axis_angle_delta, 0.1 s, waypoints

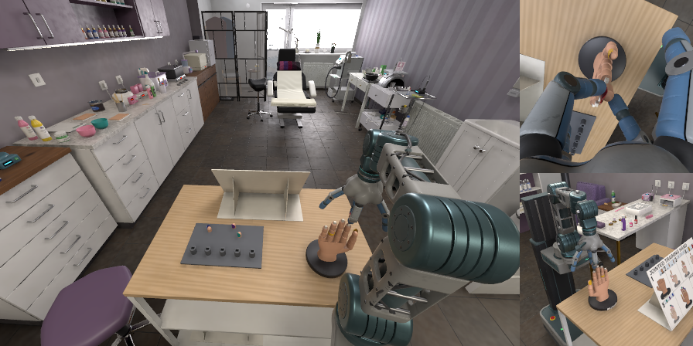R 492 -77 260, 0 0 -100, -93 38 0, 11, tips 0 -13 156, 97 0 156, 0 17 157, -97 0 156. Base. Camera 27 173 752, 80 9 -59, 11 -99 0

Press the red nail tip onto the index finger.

position: 0.1 0.0 -1.3; rotation: 0.25 -0.02 -0.97 1.3; gripper: 0.0; thumb: 0.0 2.5 -1.7; index: 0.0 0.0 0.0; middle: 0.0 -4.1 -3.3; ring: 0.0 0.0 0.0
base: 0.0 0.0 0.0
